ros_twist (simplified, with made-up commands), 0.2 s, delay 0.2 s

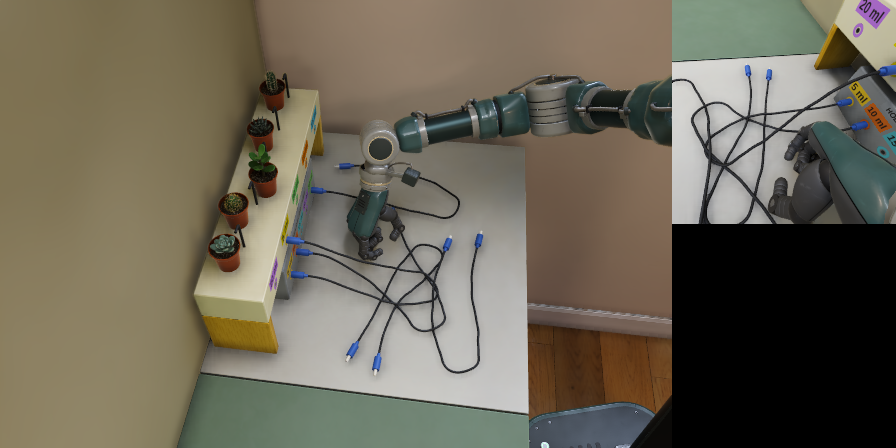R 479 -355 42, -40 14 -91, 80 53 -27, 14, tips 17 27 106, 17 67 108, 6 44 74, -10 40 66, -22 39 60. Base. Camera 632 421 1134, -4 -61 -79, -99 14 -5

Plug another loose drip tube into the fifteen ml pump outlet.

twist: {linear: {x: -0.073, y: 0.010, z: -0.005}, angular: {x: 0.24, y: 0.03, z: 1.52}}
gripper: {position: 0.014}
thumb: {thumb_x: 0.000, thumb_y: 0.000, thumb_z: 0.000}
index: {index_x: 0.000, index_y: 0.000, index_z: 0.000}
middle: {middle_x: 0.000, middle_y: 0.000, middle_z: 0.000}
ring: {ring_x: 0.000, ring_y: 0.000, ring_z: 0.000}
little: {little_x: 0.000, little_y: 0.000, little_z: 0.000}
cmd_vel: {linear: {x: 0.000, y: 0.000}, angular: {z: 0.00}}
